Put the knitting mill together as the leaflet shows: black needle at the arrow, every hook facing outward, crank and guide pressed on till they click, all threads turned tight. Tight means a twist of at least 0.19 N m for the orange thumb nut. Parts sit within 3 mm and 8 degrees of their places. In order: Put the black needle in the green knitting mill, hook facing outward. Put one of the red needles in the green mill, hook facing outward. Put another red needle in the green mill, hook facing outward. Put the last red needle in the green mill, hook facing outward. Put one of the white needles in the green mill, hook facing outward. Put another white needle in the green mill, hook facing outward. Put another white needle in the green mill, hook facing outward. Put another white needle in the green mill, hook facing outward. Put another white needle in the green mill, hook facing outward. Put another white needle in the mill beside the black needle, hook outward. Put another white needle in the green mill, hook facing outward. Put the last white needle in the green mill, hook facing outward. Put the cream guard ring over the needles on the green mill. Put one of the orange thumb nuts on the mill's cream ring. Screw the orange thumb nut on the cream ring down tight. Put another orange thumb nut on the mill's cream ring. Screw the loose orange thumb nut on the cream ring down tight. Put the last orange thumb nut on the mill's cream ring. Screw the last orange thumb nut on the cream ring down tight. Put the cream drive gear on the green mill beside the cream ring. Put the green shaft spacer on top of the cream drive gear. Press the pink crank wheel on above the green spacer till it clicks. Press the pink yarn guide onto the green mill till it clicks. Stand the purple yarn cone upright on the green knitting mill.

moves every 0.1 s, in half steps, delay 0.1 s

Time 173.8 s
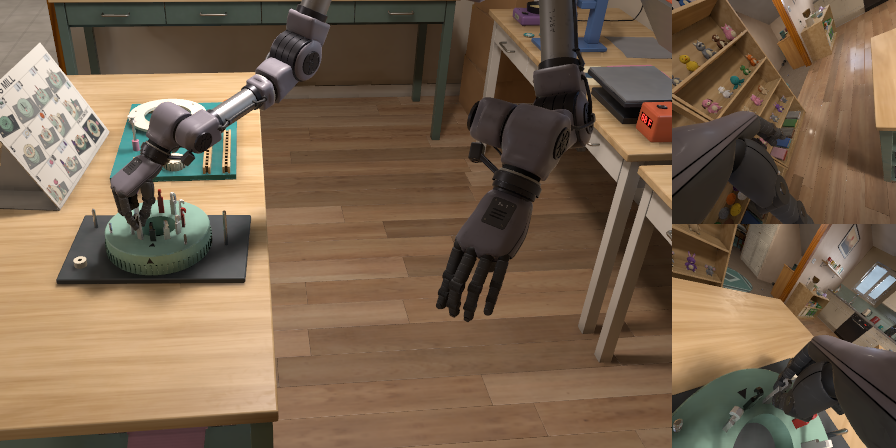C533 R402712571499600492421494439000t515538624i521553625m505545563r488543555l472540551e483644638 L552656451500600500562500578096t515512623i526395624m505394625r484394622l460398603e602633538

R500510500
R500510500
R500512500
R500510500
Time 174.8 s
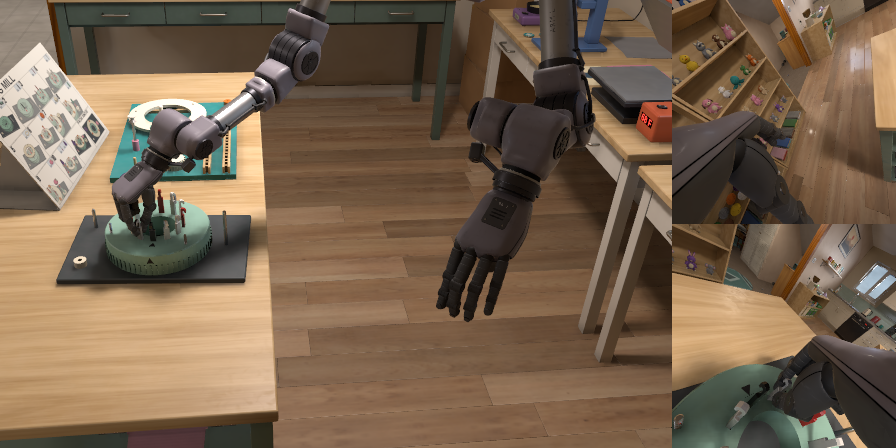C533 R402715571499600492421494439000t515538624i521553625m505545563r488543555l472540551e482643637 L552656451500600500562500578096t515512623i526395624m505394625r484394622l460398603e602633538

hold
Rt500499500i500501500
Ri500501500
Rt501495500i501505500m500500501
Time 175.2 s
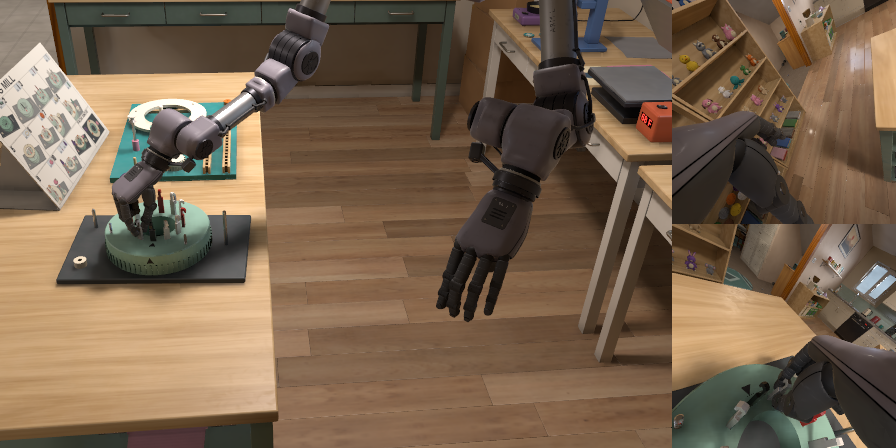C533 R402715571499600492421494439000t515536624i521555626m505545563r488543555l472540551e482643637 L552656451500600500562500578096t515512623i526395624m505394625r484394622l460398603e602633538

Rt501494500i501507500m500499505r500498505l500499504
Rt500495500m500498507r500499505l501497505
Rt499498500i500503500m500499507r500499505l501498506
Rm500500506r500499505l500499504
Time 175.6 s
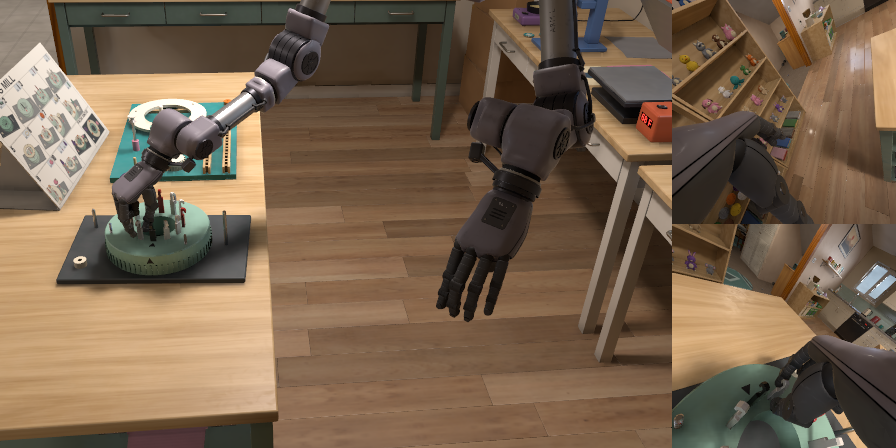C533 R402715571499600492421494439007t516531624i522562626m505543568r488542559l473539554e482643637 L552656451500600500562500578096t515512623i526395624m505394625r484394622l460398603e602633538

Rr500499505l500500503
R500490500r500499504
R500476500l500500501
R500456500m500500501
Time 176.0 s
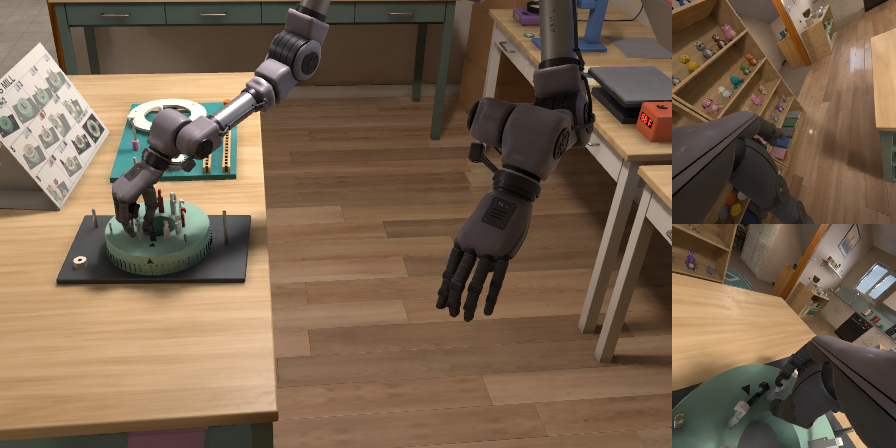C533 R402715571499600492421494439007t515530624i522562626m505543574r489541565l473538559e482643637 L552655451500600500562500578096t515512623i526395624m505394625r484394622l460398603e602633538

R500438500
R500432500
R500444500
R500460500
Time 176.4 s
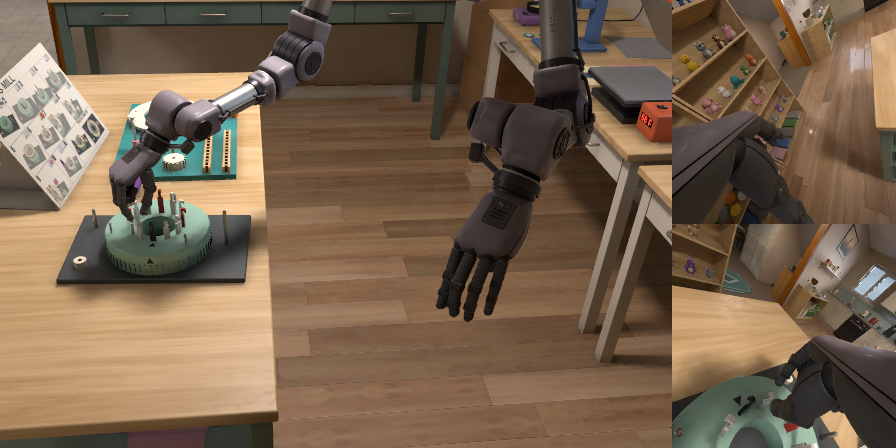C533 R403703571498600492421494439007t515531624i522562626m505543574r489540566l473538559e484645641 L552656451500600500562500578096t515512623i526395624m505394625r484394622l460398603e602633538

hold
hold
hold
hold
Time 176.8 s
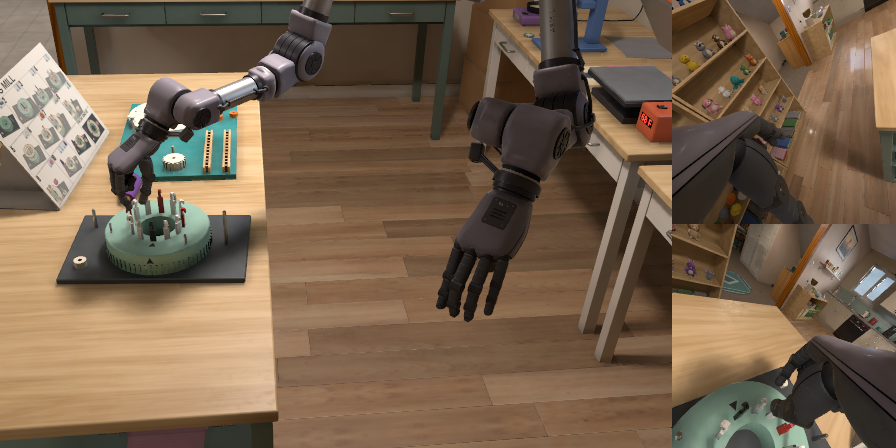C533 R403698571499600492421494439007t515531624i522562626m505543574r489540566l473538559e484645642 L552655451500600500562500578096t515512623i526395624m505394625r484394622l460398603e602633538

B500499496
B499495485
R498498501 B497490468
B494484452
B493481439
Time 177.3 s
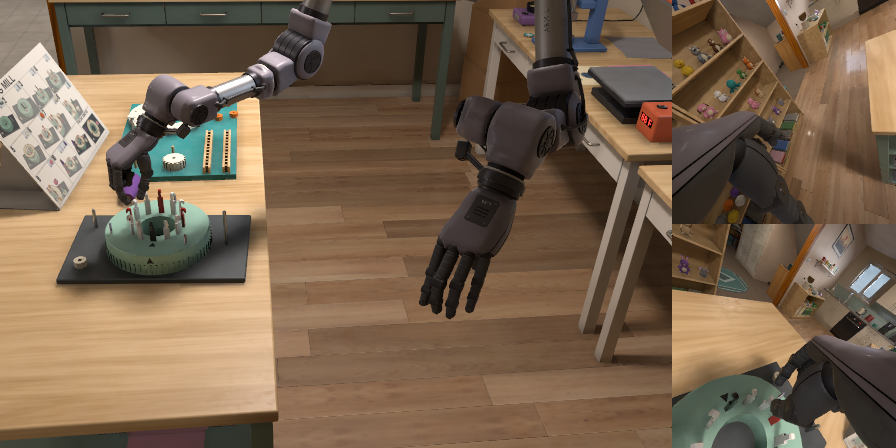C533 R399698579498600492418494443007t515531624i522562626m505543574r489540566l473538559e483645646 L543655453500600500566500575096t515512623i526395624m505394625r484394622l460398603e597633538

B492478432
B492477428
B492478430
B493481437
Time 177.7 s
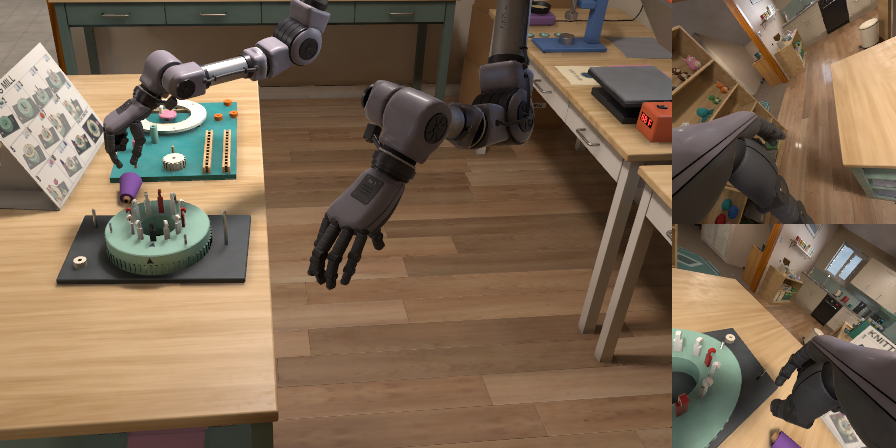C533 R387698619497600492409494459007t515531624i522562626m505543574r489540566l473538559e483645669 L504655469500600500579500562096t515512623i526395624m505394625r484394622l460398603e573633541

B495484446
B496488461
B498493477
hold
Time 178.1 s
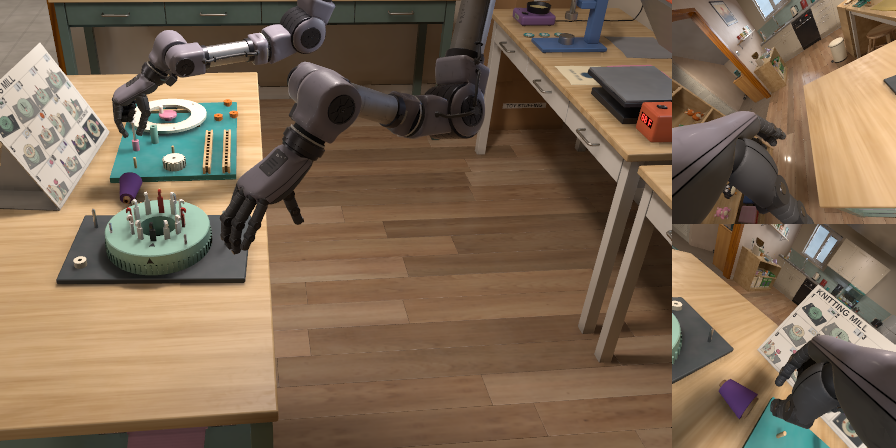C533 R383698654496600493404494474007t515531624i522562626m505543574r489540566l473538559e485645688 L475656486500600500588500548096t515512623i526395624m505394625r484394622l460398603e555633547

hold
hold
hold
hold
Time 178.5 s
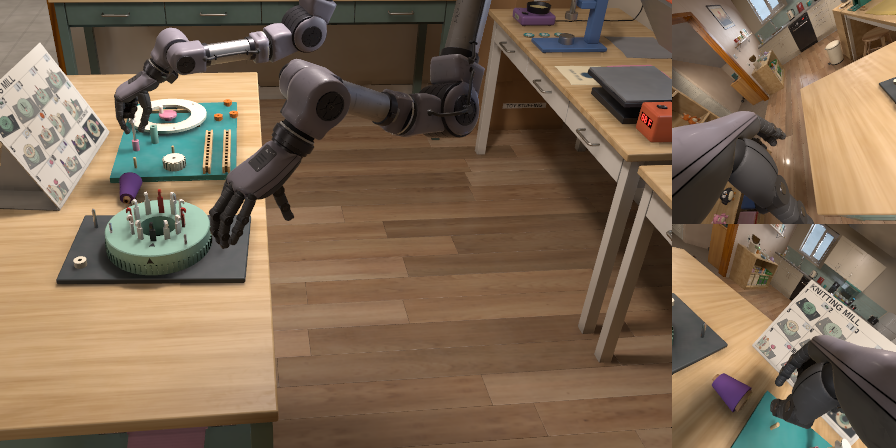C533 R383698656496600493403494475007t515531624i522562626m505543574r489540566l473538559e486645689 L473655487500600500588500547096t515512623i526395624m505394625r484394622l460398603e553633547

hold
R507506530t500497500i500503500
R515512564502500499500t501493500i501507500
R524520597t500490500i501509500
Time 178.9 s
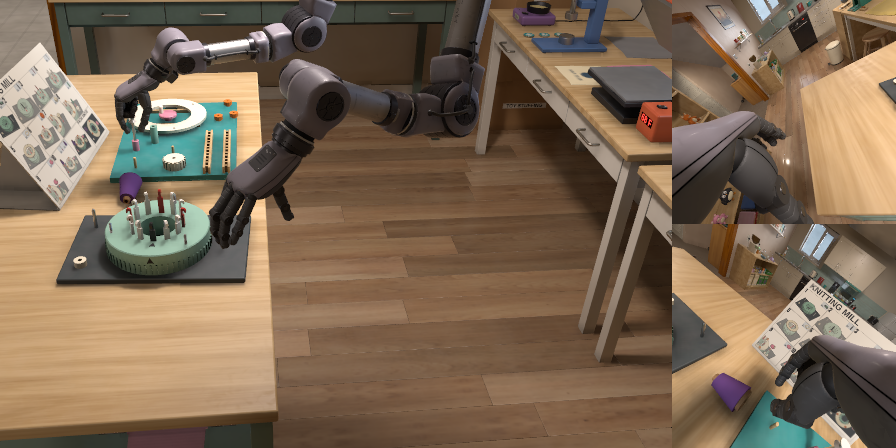C533 R383698658495600493403494475008t515530624i522563626m505543574r489540566l473538559e486645690 L473655487500600500588500547096t515512623i526395624m505394625r484394622l460398603e553633547

R526522613502500499500t500489500i501510500
R527524621503500498500t500489500i501511500
R527524621t500490500i501510500
R528524623503502498500
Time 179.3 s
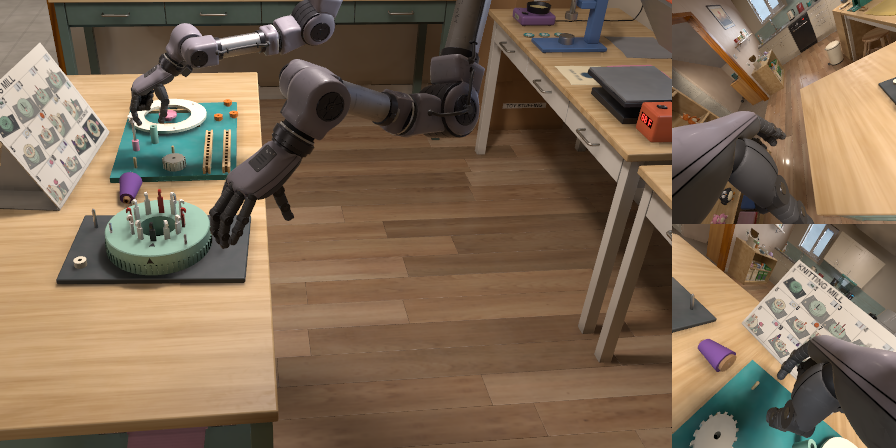C533 R388703680497600495403495475027t515518624i523575626m505543574r489540566l473538559e491646709 L473656488500600500588500547096t515512623i526395624m505394625r484394622l460398603e553633547

R529524620t500497500
R527524621502500499500
R528524623502500499500
R527524621503500498500
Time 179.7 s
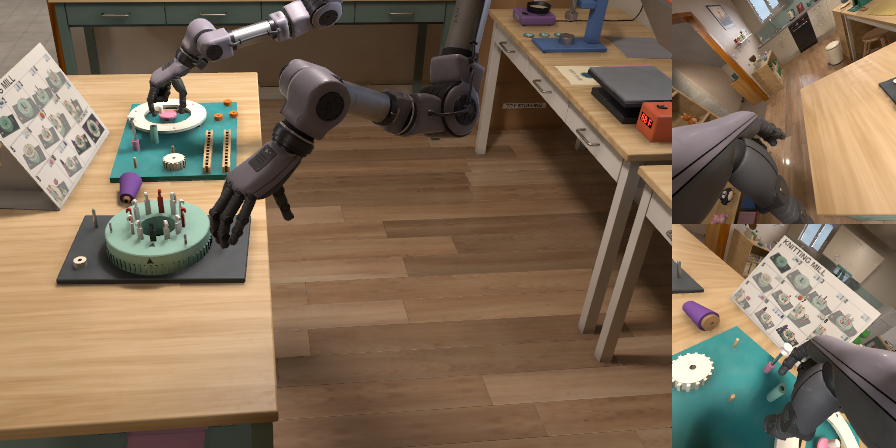C533 R395708706498600497403497476036t515511624i524581626m505543574r489540566l473538559e496641730 L473655487500600500588500547096t515512623i526395624m505394625r484394622l460398603e553633547

R528526623
R528524626503502498500
R528524623
R525522608
